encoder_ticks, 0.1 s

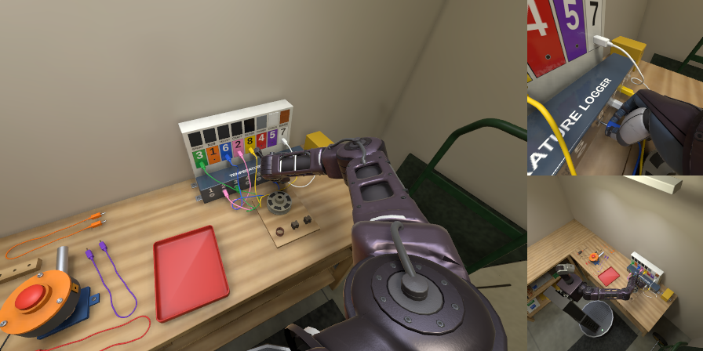R joints 67 55 -101 75 41 -59 153, 551 -404 42, 47 10 -88, -9 -98 -16, 0, tips 12 31 104, 13 50 105, 6 38 53, -9 36 47, -18 35 43. Torso joints 763. Base. Head -37 46. Camera 115 -25 638, 56 -43 -71, -60 -80 1
2812,2675,896,2900,2511,1378,3791,0,12,31,104,13,50,105,6,38,53,-9,36,47,-18,35,43,763,0,0,2048,1628,2571

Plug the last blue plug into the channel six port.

2810,2681,896,2914,2505,1373,3798,0,15,54,94,19,20,89,6,37,53,-9,36,46,-18,34,43,763,0,0,2048,1628,2571
